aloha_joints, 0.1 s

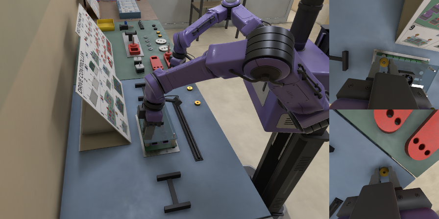R joints 129 76 40 125 -70 -87 98, 422 -324 15, 9 -5 -99, -44 -90 0, 25. L joints 140 16 28 102 -35 -55 75, 534 159 81, 17 5 -98, 24 -97 0, 25. Torso joints 657. Base. Camera 478 766 696, 0 -77 -64, -100 -2 3
[2.445, 0.280, 0.492, 1.787, -0.615, -0.952, 1.314, 0.27, 2.244, 1.322, 0.695, 2.179, -1.228, -1.513, 1.712, 0.27, 0.657, 0.000, 0.000, 0.000]

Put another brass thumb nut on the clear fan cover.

[2.442, 0.285, 0.493, 1.786, -0.616, -0.950, 1.308, 0.00, 2.244, 1.321, 0.695, 2.178, -1.227, -1.513, 1.711, 0.00, 0.657, 0.000, 0.000, 0.000]
